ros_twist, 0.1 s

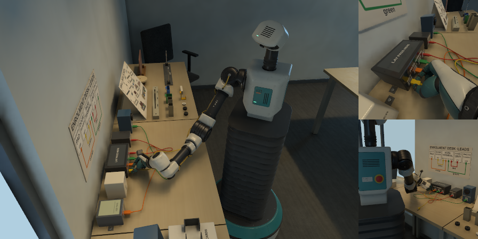R 527 -535 35, 40 -55 -73, -83 -56 -4, 1, tips 15 36 123, 16 60 125, 6 45 63, -10 43 56, -22 42 51. Base. Camera 1310 115 1048, -74 -35 -58, -42 91 -1

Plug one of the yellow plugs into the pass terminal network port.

twist: {linear: {x: 0.006, y: -0.011, z: -0.002}, angular: {x: 0.00, y: 0.00, z: 0.00}}
gripper: {position: 0.000}
thumb: {thumb_x: 0.000, thumb_y: 0.000, thumb_z: 0.000}
index: {index_x: 0.000, index_y: 0.000, index_z: 0.000}
middle: {middle_x: 0.000, middle_y: 0.000, middle_z: 0.000}
ring: {ring_x: 0.000, ring_y: 0.000, ring_z: 0.000}
little: {little_x: 0.000, little_y: 0.000, little_z: 0.000}
cmd_vel: {linear: {x: 0.000, y: 0.000}, angular: {z: 0.00}}
